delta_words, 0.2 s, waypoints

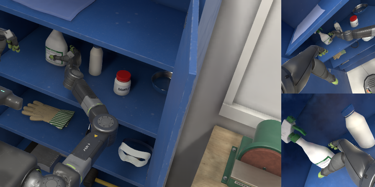R -199 1083 1499, -73 17 66, 67 0 74, 96, tips 15 -12 123, 21 106 124, 4 106 125, -13 107 122, -28 104 102. L -350 892 1170, 0 100 0, -38 0 -92, 96, tips 15 12 123, 21 -106 124, 4 -106 125, -13 -107 122, -28 -104 102. Camera 1174, 9 64 76, 99 -15 0

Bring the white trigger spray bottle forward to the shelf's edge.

R left 16 down 8 away 30 ccw 1t500500500i500500500 L right 0
